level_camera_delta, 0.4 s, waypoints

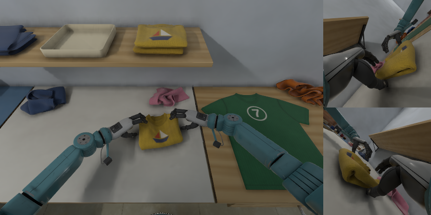R 75 563 388, -62 74 24, -69 -67 27, 64, tips 15 7 124, 21 86 125, 4 86 126. L -98 563 359, 52 74 42, -58 67 -46, 63, tips 15 -8 124, 21 -86 125, 4 -86 125. Base. Head 0 50. Camera 604, 0 76 65, 100 0 0

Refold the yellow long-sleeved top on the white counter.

R497502501500500500491t500505500i500495500m500495500 L502502502500500500489t500494500i500506500m500505500 B500500500 E500499
